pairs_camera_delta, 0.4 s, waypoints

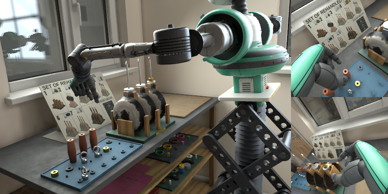R 193 -271 1450, -47 67 -58, -82 -10 56, 21, tips 14 22 125, 15 72 126, 6 43 74, -10 40 66, -22 39 59. L -204 6 1035, 32 85 42, 58 17 -79, 21, tips 15 -22 124, 15 -73 126, 6 -43 74, -10 -40 66, -21 -39 60. Base. Camera 490, -6 -97 -25

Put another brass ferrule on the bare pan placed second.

R: position x=+0 y=+0 z=+0 thumb thumb_x=+0 thumb_y=+0 thumb_z=+0 index index_x=+0 index_y=+0 index_z=+0 middle middle_x=+0 middle_y=+0 middle_z=+0 ring ring_x=+0 ring_y=+0 ring_z=+0 little little_x=+0 little_y=+1 little_z=+0 | L: position x=-56 y=+112 z=-71 rotation rx=-2.3 ry=-24.9 rz=-6.1 grip=-1 thumb thumb_x=+0 thumb_y=+0 thumb_z=+0 index index_x=+0 index_y=+1 index_z=+0 middle middle_x=+0 middle_y=+0 middle_z=+0 ring ring_x=+0 ring_y=+0 ring_z=+0 little little_x=+0 little_y=+0 little_z=+0 | base forward=+0 left=+0 turn_left=+0.0
